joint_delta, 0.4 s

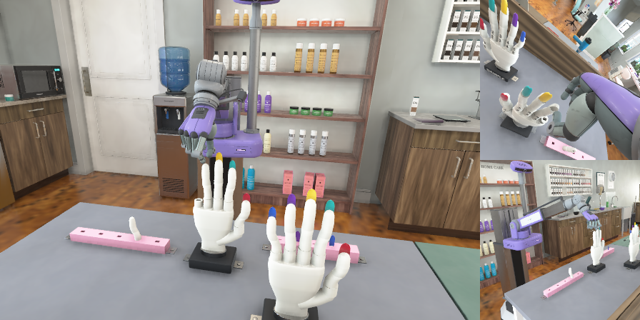R joints -1 107 191 -9 -72 17, 803 1 1087, -2 4 -100, 96 -27 -3, 11, tips 18 26 104, 18 69 105, 7 34 83, -8 29 73, -18 31 64. Torso joints 600. Base. Camera 1468 64 1317, -95 3 -32, 2 100 3

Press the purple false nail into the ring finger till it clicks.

R452525488452506548494t499505499i500495499m500502504r500502504l500502507 B500500500
